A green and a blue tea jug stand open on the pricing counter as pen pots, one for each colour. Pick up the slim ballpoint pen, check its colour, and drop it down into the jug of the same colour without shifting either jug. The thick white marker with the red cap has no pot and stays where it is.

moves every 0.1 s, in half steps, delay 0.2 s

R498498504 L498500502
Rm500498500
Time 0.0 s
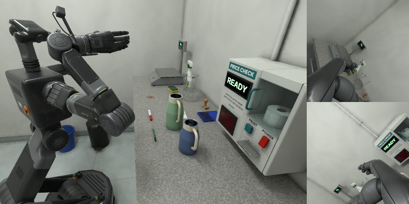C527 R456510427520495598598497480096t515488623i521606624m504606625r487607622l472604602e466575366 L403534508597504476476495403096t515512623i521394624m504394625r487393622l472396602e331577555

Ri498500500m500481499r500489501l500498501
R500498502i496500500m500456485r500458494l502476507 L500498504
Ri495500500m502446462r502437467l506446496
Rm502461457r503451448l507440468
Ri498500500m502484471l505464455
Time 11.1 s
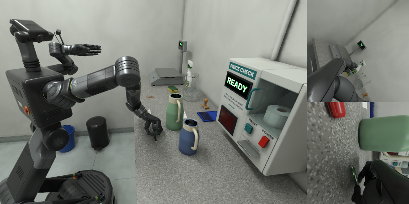C527 R501635419512569429599496514000t517535606i519555608m506544565r490540558l479540552e471540399 L404534509597504476476495403096t515512623i521394624m504394625r487393622l472396602e331577555

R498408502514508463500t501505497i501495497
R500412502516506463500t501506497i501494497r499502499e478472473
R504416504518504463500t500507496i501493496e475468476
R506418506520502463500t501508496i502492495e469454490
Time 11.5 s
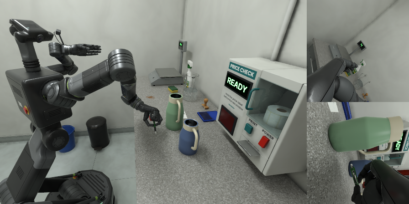C527 R501618419526571435596471507000t518535606i519555608m506545563r490541557l478541551e466532394 L403534509597504476476495403096t515512623i521394624m504394625r487393622l472396602e331577555

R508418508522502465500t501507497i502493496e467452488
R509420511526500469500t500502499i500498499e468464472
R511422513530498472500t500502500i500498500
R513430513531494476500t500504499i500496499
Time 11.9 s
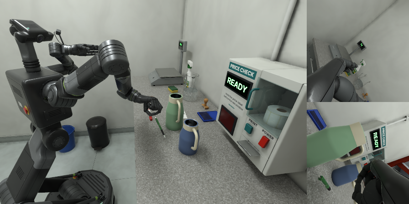C527 R503604421541572444587451500000t518539604i520550605m506545563r490543556l478542551e462526391 L404534508597504476476495403096t515512623i521394624m504394625r487393622l472396602e331577555

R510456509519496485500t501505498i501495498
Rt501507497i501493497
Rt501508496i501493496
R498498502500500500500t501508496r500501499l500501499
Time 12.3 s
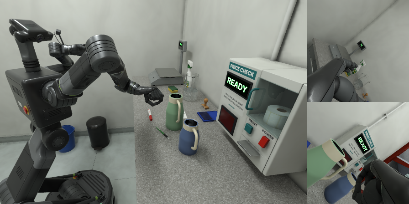C527 R506591423554574460579439492000t518539605i520550606m506545563r490543556l478542551e456522383 L403534508597504476476495403096t515512623i521394624m504394625r487393622l472396602e331577555

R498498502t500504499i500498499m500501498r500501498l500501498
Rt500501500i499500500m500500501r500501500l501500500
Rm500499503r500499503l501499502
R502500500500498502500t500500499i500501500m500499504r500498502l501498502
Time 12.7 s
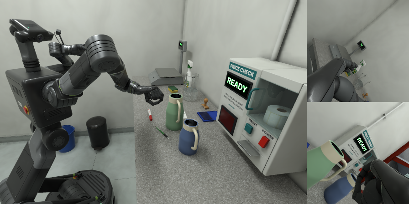C527 R506591424554574460579439491000t518539606i520550607m506545562r490543555l478543550e456522383 L404534509597504476476495403096t515512623i521394624m504394625r487393622l472396602e331577555

R512510499503494510500t500495501i500507501m500500502r500498503l501498503
R520522493505490518500t499489501i498515501m500499507r500499506l501498505
R525536487509484525500t500487502i498517500m500500506r500499505l500499504
R521548483508480529500t500490500m500500506
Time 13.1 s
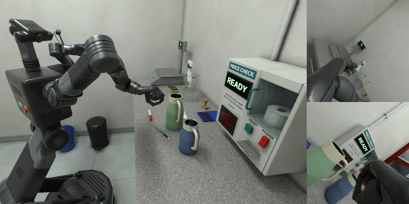C527 R507592423552576461580441492000t517538606i519553608m506544565r490541558l479540552e456523381 L404534509597504476476495403096t515512623i521394624m504394625r487393622l472396602e331576555

R513554481510478529500m500500504r500500502l500500502
R505556482510476529500t500499499r500500502
R501556482510474529500r500500502l500500502
R501556484508474529500r500500502l500500502
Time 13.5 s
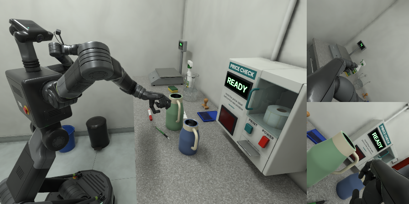C527 R512603420540588473591459502018t517524607i517569608m506544573r490541563l479539557e452527368 L404534508597504476476495403096t515512623i521394624m504394625r487393622l472396602e331577555

R501556486508474527500
R503558488509474525500
R505560488507472524500
R506558492507470522500
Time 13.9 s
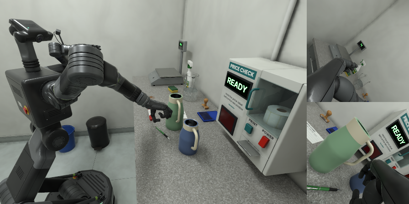C527 R512614417527595482596475515017t517525606i517570608m506543574r490541566l478539559e449528364 L403534508597504476476495403096t515512623i521394624m504394625r487393622l472396602e331577555

R510558497505468522500
R512554501503470520500
R514548503501472516500
R514538505501476512500
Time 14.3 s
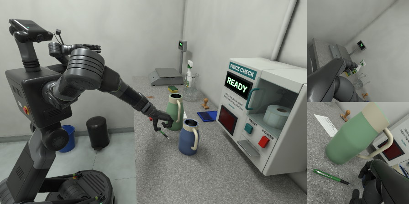C527 R513626416514599491594490534017t517525606i517570608m506543574r490541566l478539560e449530362 L403534508597504476476495403096t515512623i521394624m504394625r487393622l472396602e331577555

R512528507502482508500
R510516507500488506500
R504506504
R500498502500498500500
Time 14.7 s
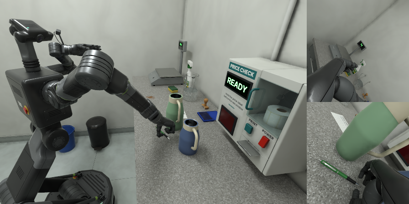C527 R516635416506600493587499549017t517525606i517570608m506543574r490541566l478539560e454532367 L404534508597504476476495403096t515512623i521394624m504394625r487393622l472396602e331577555

hold
R498498500
hold
R500502502
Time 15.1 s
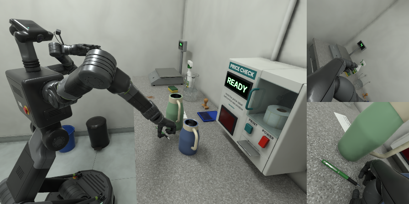C527 R516636417505600493586500552017t517525606i517570608m506543574r490541566l478539560e455532369 L403534508597504476476495403096t515512623i521394624m504394625r487393622l472396602e331577555

R500506506
R500508508500498500500
R500508506
R500508504
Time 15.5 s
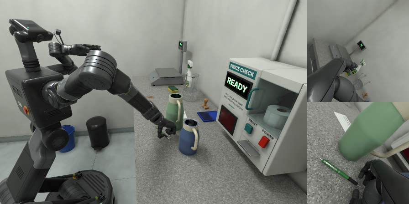C527 R516637417505600493586500552017t517525606i517570608m506543574r490541566l478539560e456533368 L404534508597504476476495403096t515512623i521394624m504394625r487393622l472396602e331577555

R500510504
R500510502
R500510502
R500510502
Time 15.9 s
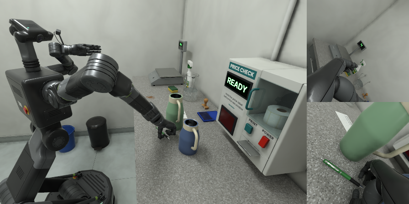C527 R517639418505600493585500552017t517525606i517570608m506543574r490541566l478539560e457536368 L404534508597504476476495403096t515512623i521394624m504394625r487393622l472396602e331577555

R500510502
R500510502
R498498502i499500501
hold
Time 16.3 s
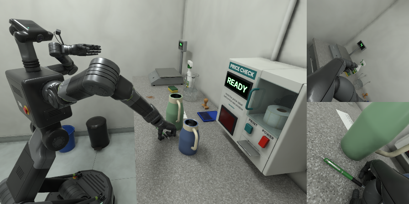C527 R517641418505600493585499552017t517525606i518569607m506543574r490541566l478539560e458538367 L403534508597504476476495403096t515512623i521394624m504394625r487393622l472396602e331577555

R498498500
hold
hold
Ri500501501
